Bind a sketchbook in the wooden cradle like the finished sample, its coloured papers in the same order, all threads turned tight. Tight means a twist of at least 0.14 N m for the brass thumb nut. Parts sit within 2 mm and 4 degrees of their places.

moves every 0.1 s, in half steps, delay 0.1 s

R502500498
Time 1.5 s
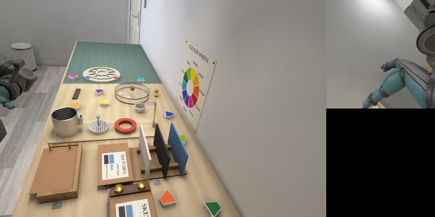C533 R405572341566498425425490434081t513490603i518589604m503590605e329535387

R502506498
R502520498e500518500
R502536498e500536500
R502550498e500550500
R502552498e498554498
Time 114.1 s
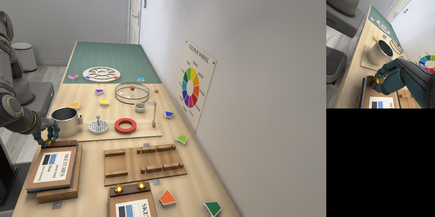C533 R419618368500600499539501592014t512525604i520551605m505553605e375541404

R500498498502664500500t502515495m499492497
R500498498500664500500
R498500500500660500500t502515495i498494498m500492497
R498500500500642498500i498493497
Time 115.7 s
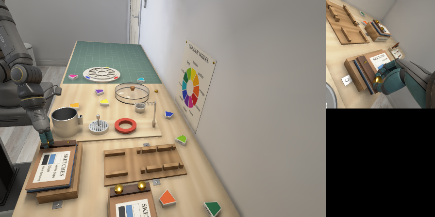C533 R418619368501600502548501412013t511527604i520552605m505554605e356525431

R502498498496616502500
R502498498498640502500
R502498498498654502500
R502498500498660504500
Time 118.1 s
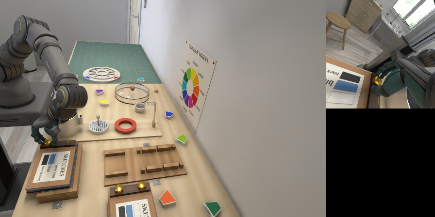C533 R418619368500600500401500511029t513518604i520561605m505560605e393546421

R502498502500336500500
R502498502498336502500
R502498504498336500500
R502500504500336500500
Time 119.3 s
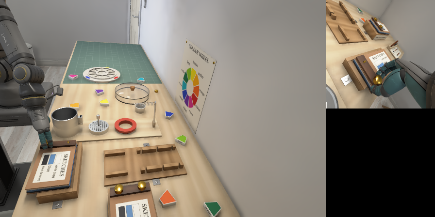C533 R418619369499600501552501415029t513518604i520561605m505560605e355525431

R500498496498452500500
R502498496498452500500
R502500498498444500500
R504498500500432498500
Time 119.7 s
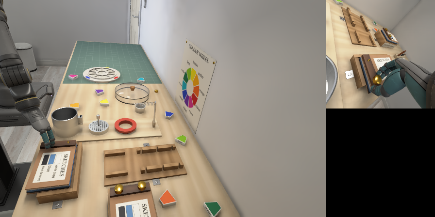C533 R417619368499600501573501432029t513518604i520561605m505560605e354525430

R504498500500420498500
R506498500500406496500
R506498500500382496500
R506498498500362496500
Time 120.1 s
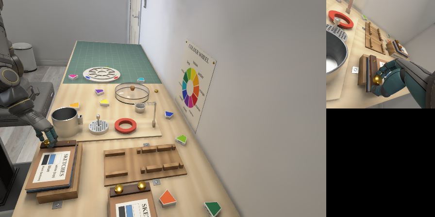C533 R417619368499600501594501465029t513518604i520561605m505560605e357526427

R504498498500346498500
R502498500500340498500
R500500502502336500500
R498500502502336500500
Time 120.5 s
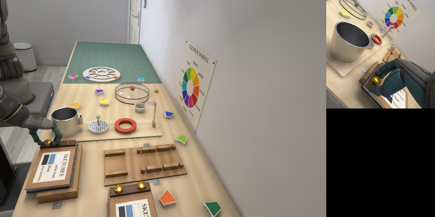C533 R418618368500600499592501540029t513518604i520561605m505560605e368532416

R498500502502336500500
R498500500502336500500t500504500i500496500m501496500
R498500500502338502500t500505500i500495500m501495500
R500498500502352502500t500505500i500495500m500495500
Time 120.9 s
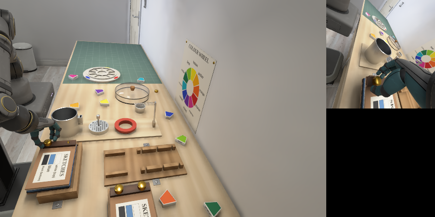C533 R418618368500600499528501596028t513519604i520560605m505559605e378542405

R502498500502396502500t500504500i500495500m500495500
Rt500504500i500495500m500495500
Rt500499500i500495500m500495500
R500498502500492500500i500494500m500500499
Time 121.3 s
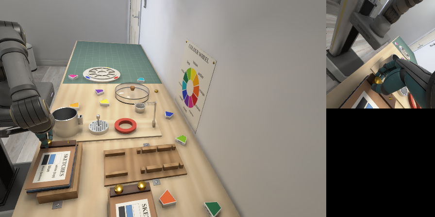C533 R418618368500600500464500593018t513524605i520554606m506554606e384549403

Rt500506498i500498499m500497498
Rt500513496i499497498m500495497
Rt501514496i499497498
R500498500500514500500
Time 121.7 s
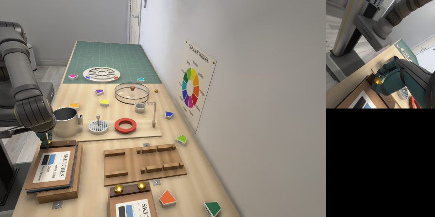C533 R418618368500600500461500592016t513524604i520552605m506553605e384549403

R500498500500558500500i499496499
R500498502500604500500
R500498502500640500500
R502498500500656500500t501511497m499494498
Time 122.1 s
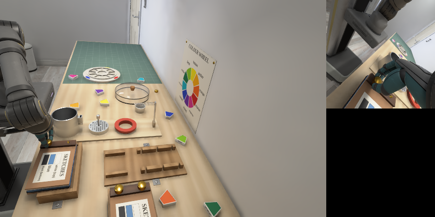C533 R418619368500600500483500598015t513525604i520552605m506553605e382547402

R502498500500662500500t501513496i499495498
R502498500500662500500t501515496i499494498m499493498
R500498500500662500500i499493498
R500498500500662500500m500492497
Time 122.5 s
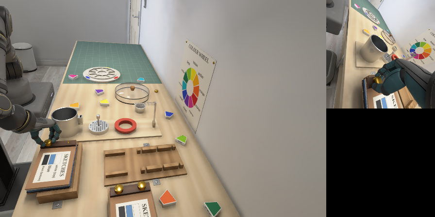C533 R418619368500600500562500579014t513525604i520552605m505552605e373538408

R500498500500664500500
R498498500500658500500t502515495
R496498500500638498500
R496500500500618500500
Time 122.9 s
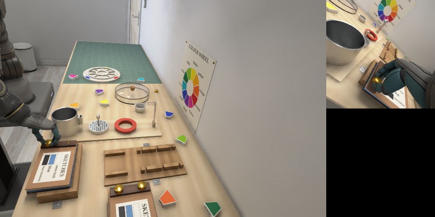C533 R419619368499600500600501504014t512525604i520551605m505552605e362528421

R498500500498602500500
R500498500498584500500
R502498500498568498500
R504498500498554498500
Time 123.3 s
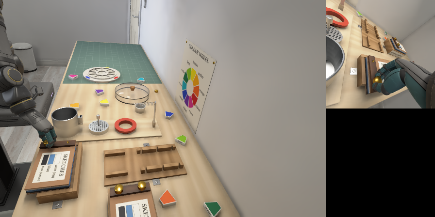C533 R418619368499600501585501447013t513526604i520552605m505553605e355526429

R506498502498548498500
R506498502498546500500
R504500502500550500500
R504500500498558502500
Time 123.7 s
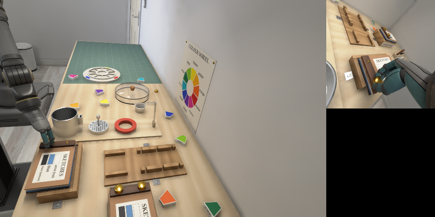C533 R418619368500600501566500425013t512526604i520551605m505553605e354525431

R504498500498566502500
R504498498496574502500
R504498498496596502500t505513496i498492497m500491497
R504498498496622502500m500490496
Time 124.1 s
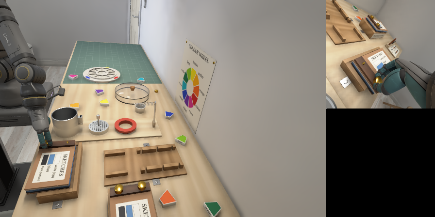C533 R418619368501600502538501408013t511527604i520552605m505554605e357525432

R504498498496644502500
R504498500496656504500
R502498500498662504500e623554486
R502498502500662504500
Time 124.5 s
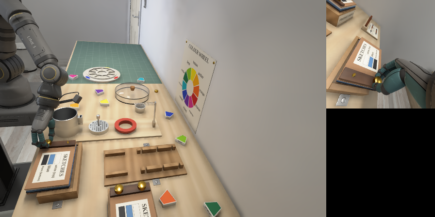C533 R418619368501600500470501405014t513526604i520551605m505552605e370529432

R502500504500662502500
R502500504500662502500
R502500504500662502500
R504500504502658502500t501513496i499494498m500494498
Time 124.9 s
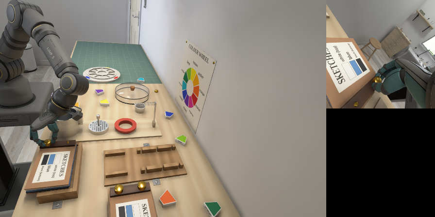C533 R418619368501600499408501462014t514526604i520551605m505552605e387539428

R504500504502626502500t500505498i500497499m500497499
R502498502502582502500t500499500i500501500m500501500
R502498502t500499500m500501500
Rt500499500i499502500m500502500
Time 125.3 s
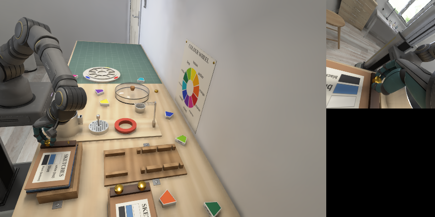C533 R418619368500600500405500533015t514524604i520552605m505553605e395549418

Rt500498500i499502500m500502500
Rt500496500i500505500m500505500
Rt499494500i500507500m500506500
Rt499496500i500505500
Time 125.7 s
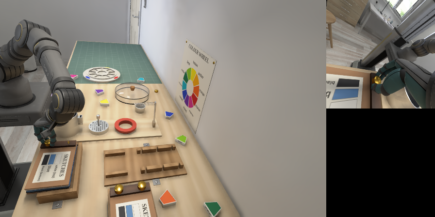C533 R419619368500600500408500539021t514522604i520556605m505556605e395550417

hold
R500500500500498500500
R500498502500462500500
R500498504500414500500e479460542
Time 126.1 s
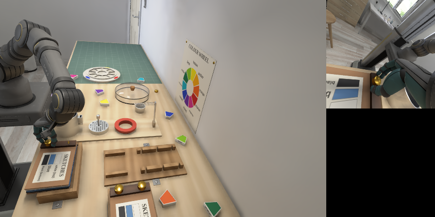C533 R419619368500600500408500539030t513518604i520560605m505560605e395550417

R500496504500372500500
R500496504500348500500
R502498502500340500500
R502498502500336500500
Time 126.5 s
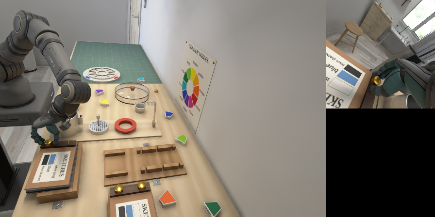C533 R418618368500600500401500487030t513518604i520561605m505561605e391543425

R502500502500334502500
R502500504500334502500
R502500506500336500500
R502500506500338500500
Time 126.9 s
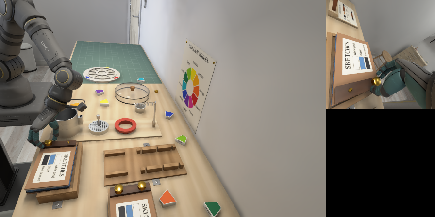C533 R418618368500600500447500415030t513518604i520561605m505561605e376531432

R502500506500356500500
R502502506500380500500
R502502504500402500500
R502500502500416498500
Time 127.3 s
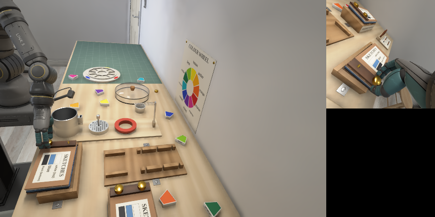C533 R418618368499600500524501403030t513518604i520561605m505561605e359526432

R502498500500430498500
R500496498498442498500
R500496496498450498500
R500498496498452500500
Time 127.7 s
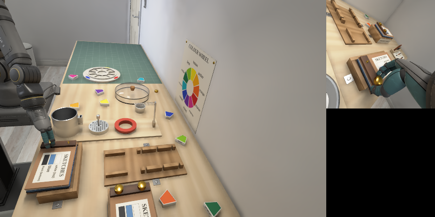C533 R418619369500600501561501420030t513518604i520561605m505561605e355525431

R502498498498452500500
R502500498498444500500
R504498500500432498500
R504498500500420498500
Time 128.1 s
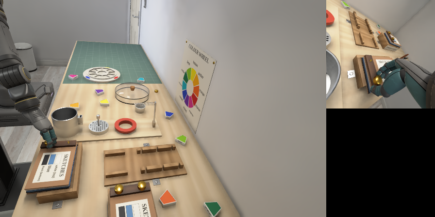C533 R418619369499600501579501438030t513518604i520561605m505561605e355525430

R506498500500406498500
R506498500500382496500i501500500
R506498498500360496500
R504498498500346498500
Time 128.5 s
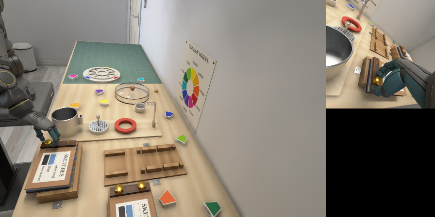C533 R418619369499600501598501481030t513518604i520561605m505561605e359527425

R502498500500338498500
R498500502502336500500
R498500502504336500500
R498500502504336500500
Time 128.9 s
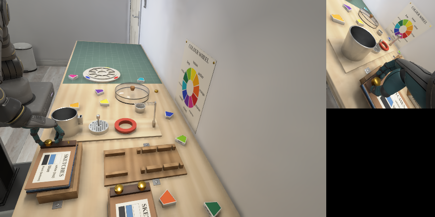C533 R419618368500600499580501561030t513518604i520561605m505561605e371534412

R498500500502338500500t500504500i500495500m500496500
R500500500502338500500t500505500m500495500
R500498500502356502500i499495500m500495500
R502498502502400502500t500504500i499495500m500495500
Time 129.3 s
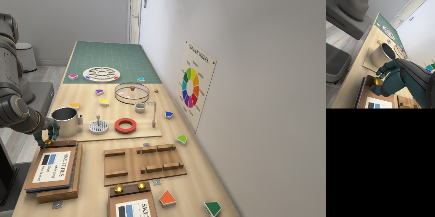C533 R418618368500600499504501600024t513520604i521557605m505558605e380545403

Rt500499500i500495500m500495500
Ri500495500m500495500
Ri500495500m500495500
Ri500499500m500495500
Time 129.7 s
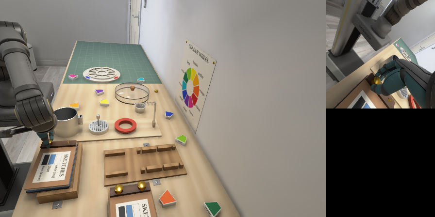C533 R419618368500600500462500593019t513521605i520552606m505552605e384549403

Rm500495500
R500500500500518500500t500506499i499496499m500498499
R500500498498562500500t500512497i499493498m500496497
R500500498498608500500
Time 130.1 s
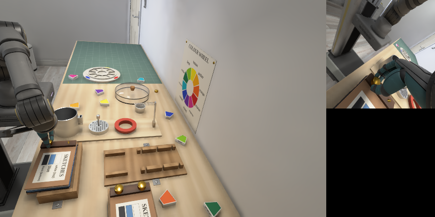C533 R419618369500600500465500594016t513521604i520551606m505549606e384549403

R500498498498640500500t501512497i499494498m500495497
R500498500500656500500t503513497i499493498m499494497
R500498500500662498500t504514496i498493497m499493497
R500498498500666498500t504516496i498492497
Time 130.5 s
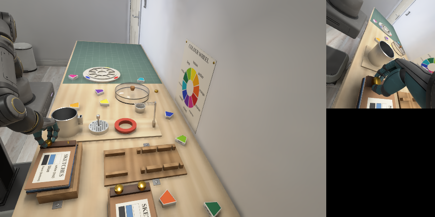C533 R419619368499600499534501594014t511522604i520549605m505549605e378543404

R500498498500666498500
R498498500502666500500
R498498500502666500500
R496498502502658500500
